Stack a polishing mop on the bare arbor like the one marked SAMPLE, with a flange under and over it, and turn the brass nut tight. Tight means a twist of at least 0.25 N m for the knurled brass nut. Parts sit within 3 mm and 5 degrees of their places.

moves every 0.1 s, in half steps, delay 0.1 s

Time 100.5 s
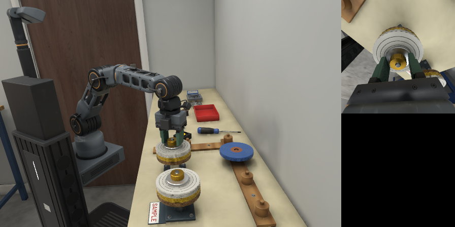C521 R494604452500600499594500466046e428554504

R500500500500386500500
R500500500500386500500
R500500500500386500500
R500500500500386502500
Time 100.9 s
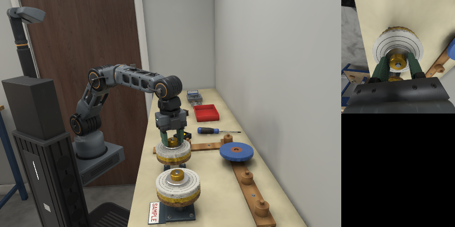C521 R494604452500600499589500546046e428554505

R500500500500386502500
R500500500500386500500
R500500500502386500500
R500498500500386500500
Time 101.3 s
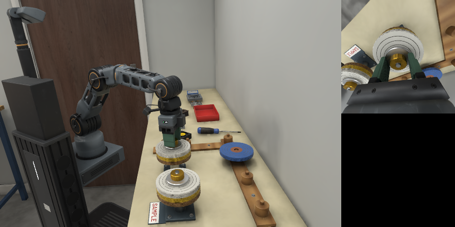C521 R494604452500600499526501597046e428554505

R500500500500384500500
R500500502500386500500
R500500500500386500500
R500500500500386500500
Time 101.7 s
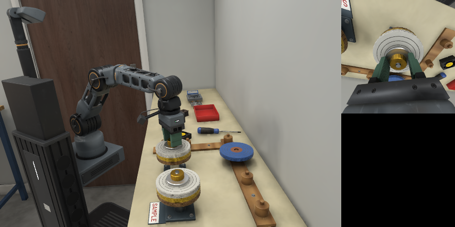C521 R494604452500600500446500584046e428554504

R500500500500386500500
R500500500500386500500
R500500500500386500500
R500500500500386500500
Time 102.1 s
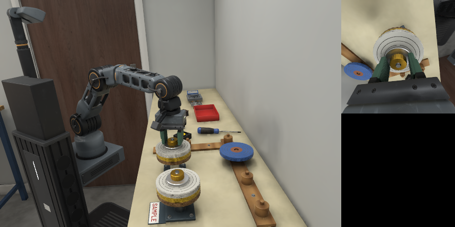C521 R494604452500600500401500517046e428554504

R500500500500386500500
R500500500500392500460
R500500500500428500460
R500500500500468500460
